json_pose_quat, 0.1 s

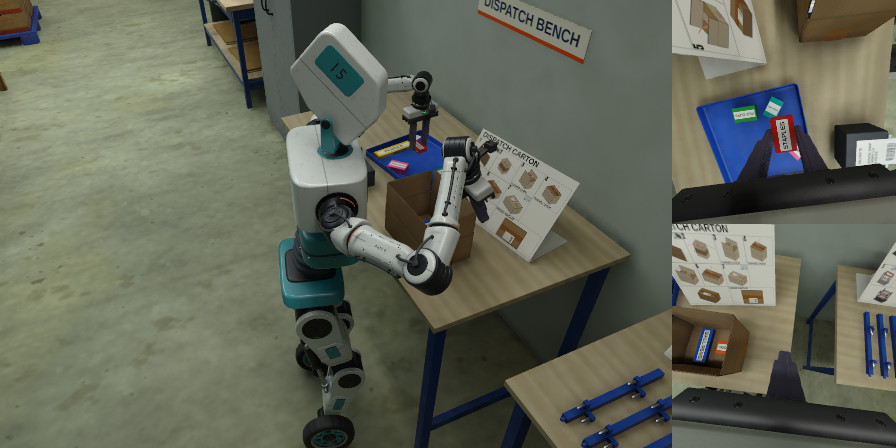R 431 -246 1201, 40 11 -91, 26 -97 0, 0. L 438 410 1033, 1 1 -100, -95 -32 -1, 39. Base. Camera -69 -1260 2074, 8 77 -64, 99 -13 -3
{"right": {"position": [0.431, -0.246, 1.201], "rotation": [0.028, -0.969, -0.126, -0.212], "gripper": 0.000}, "left": {"position": [0.438, 0.410, 1.033], "rotation": [0.007, -0.813, 0.582, -0.002], "gripper": 0.039}, "base": [0.000, 0.000, 0.000]}

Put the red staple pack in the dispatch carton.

{"right": {"gripper": 0.001}, "left": {"position": [0.433, 0.354, 1.061], "rotation": [0.002, -0.812, 0.584, 0.000], "gripper": 0.029}}
